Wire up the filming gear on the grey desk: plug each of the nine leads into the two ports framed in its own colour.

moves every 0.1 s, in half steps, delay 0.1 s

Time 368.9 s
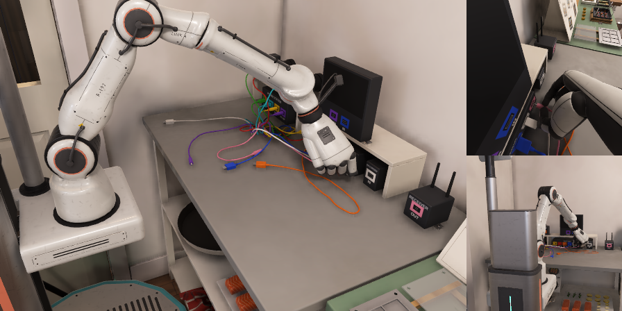C530 R575655497529584546540532414000t524554655i526578657m509564589r485561579l468560572e448546476

R500496500t506521487i504480487m500499500l501500500
R504496502t506524486i504477485m500500502r500500501l501499501
R508494506t505526483i502474481
R508496506501502498500t507529481i505472480m500500501
R509496504l501500501
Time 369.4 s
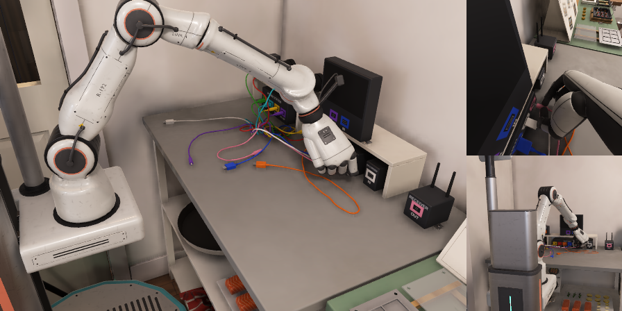C530 R576655497529584545540533414000t524554654i526578657m509564588r486562578l468560571e448546476

R509494504
R511496505
R511496505
R515496507
R516498507
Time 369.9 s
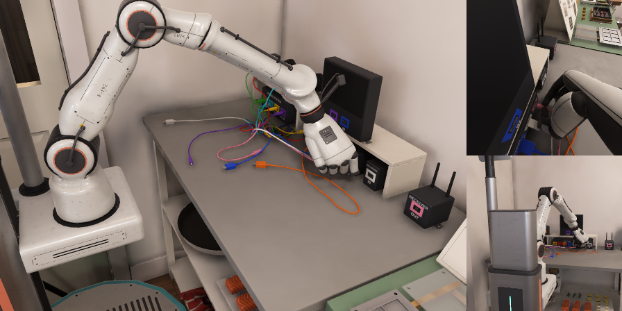C530 R577655498529584545539533414000t523554654i526578657m509564589r486562579l468560572e449547477

R516498509t507528482
hold
hold
hold
hold
R507498503
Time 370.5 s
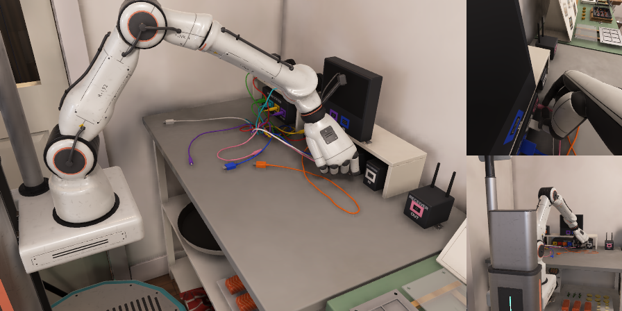C530 R577655498530584545539533414000t521554654i526579657m509564589r486562579l468560572e450547477

R502498501
R500498500
hold
hold
Rt506523486i505477484
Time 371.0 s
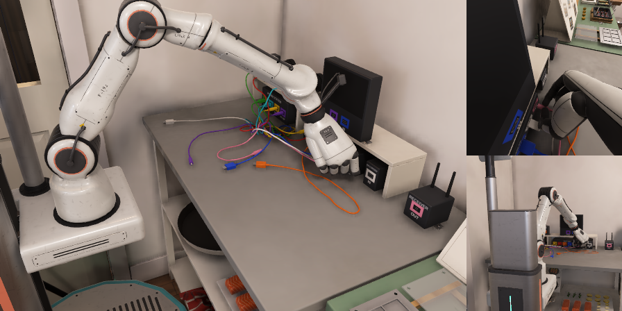C530 R577655498530584545540532414000t521554654i526579657m509564589r486562579l468560572e449547477

R502498501500500500500t502509496i502490495
Rt500499500i500500501
Ri500501500
Rt500498500i499502500
Rt501498500i500503499
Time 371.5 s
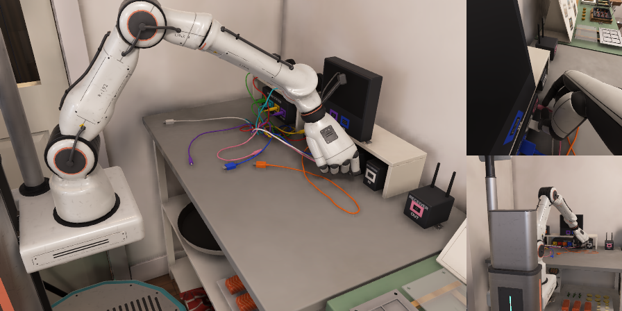C530 R578654498530584545540532414000t521553654i526579658m509564589r486562579l468560572e449547476

Rt500496500i499504500
Rt500496500
hold
hold
Rt502501500m500498507r500497506l501498505
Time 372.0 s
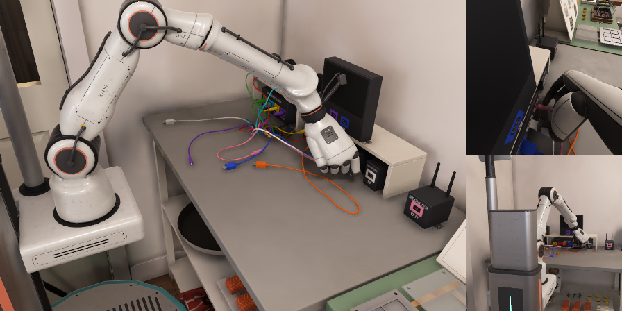C530 R578655498529584545540532414004t521548654i525584657m509564589r486562579l468560572e449547477

R495498498i500501499m500497510r500499506l501498504
R487498494498500499500t503501500m500498512r500497509l501497508
R479500493494500495500m500497506r500499504l500499503
R475502493489502491500m500500503r500500503l500500502
R478504495485502489500i500499500m500501503r500500503l501500502
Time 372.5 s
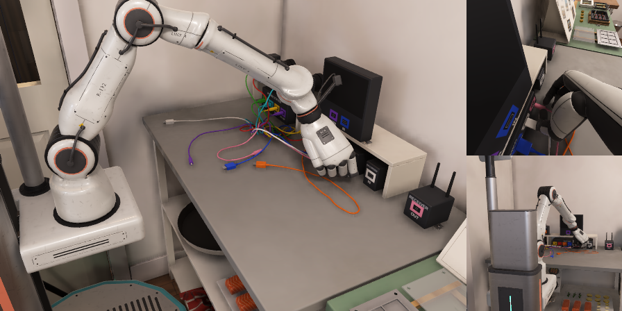C530 R575655497532585543540529413002t524549654i525585656m509560601r486559588l469556579e447546476

R484506497485500489500m500501502
Rm499501503r500500503l501500502
Rm499501503r500499502l500500502
Rr500499502l500500502
Rr500499502
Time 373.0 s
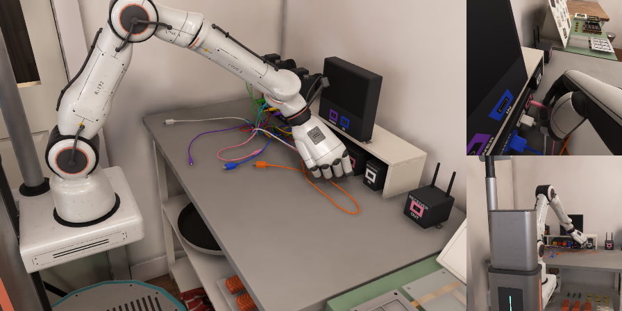C530 R573656496537586536542520411002t524549654i525585657m509561604r486558592l469556582e444544478

Rt500502501i500498500r500499502l501499502
R497498501t500504500i500495500
R495496502t500504500
Rt500504500i501495500
Rt500503500i501494499
R500498500t500503500
